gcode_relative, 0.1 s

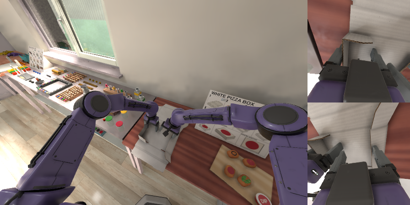R 510 -34 47, 9 22 -97, -35 -90 -24, 85. L 566 79 15, 1 0 -100, -38 -92 0, 80. Base. Camera 126 11 668, 74 9 -67, 12 -99 0

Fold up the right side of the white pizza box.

T1 G91 G1 X0.0 Y0.0 Z0.0 A0.0 B0.0 C0.0 S85.0
T2 G91 G1 X0.0 Y0.0 Z0.0 A0.0 B0.0 C0.0 S80.1
